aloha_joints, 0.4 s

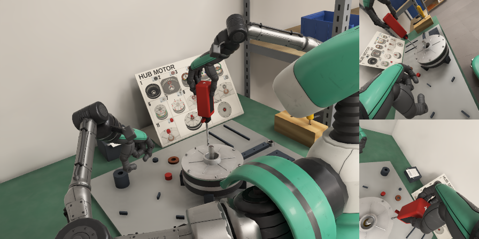R joints 112 33 -77 94 79 -80 35, 549 -37 303, 5 -5 -100, 89 45 2, 36, tips 15 21 124, 22 71 126, 4 72 125, -13 68 120, -28 83 110. L joints 83 67 -60 100 111 -79 -39, 484 237 192, 0 0 -100, -31 95 0, 16, tips 17 -25 106, 17 -69 108, 6 -44 74, -10 -40 66, -21 -39 60. Torso joints 239. Base. Camera -269 554 742, 76 -46 -46, -56 -83 -9
[1.455, 1.164, -1.047, 1.747, 1.941, -1.380, -0.683, 0.17, 0.017, -0.025, 0.106, 0.017, -0.069, 0.108, 0.006, -0.044, 0.074, -0.010, -0.040, 0.066, -0.021, -0.039, 0.060, 1.958, 0.571, -1.348, 1.636, 1.384, -1.402, 0.607, 0.37, 0.015, 0.021, 0.124, 0.022, 0.071, 0.126, 0.004, 0.072, 0.125, -0.013, 0.068, 0.120, -0.028, 0.083, 0.110, 0.239, 0.000, 0.000, 0.000]

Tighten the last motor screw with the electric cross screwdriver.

[1.457, 1.160, -1.047, 1.742, 1.940, -1.382, -0.683, 0.16, 0.017, -0.025, 0.106, 0.017, -0.069, 0.108, 0.006, -0.044, 0.074, -0.010, -0.040, 0.066, -0.021, -0.039, 0.060, 1.949, 0.573, -1.356, 1.639, 1.381, -1.399, 0.608, 0.21, 0.019, 0.064, 0.106, 0.020, 0.048, 0.119, 0.004, 0.059, 0.121, -0.011, 0.061, 0.118, -0.028, 0.082, 0.110, 0.239, 0.000, 0.000, 0.000]
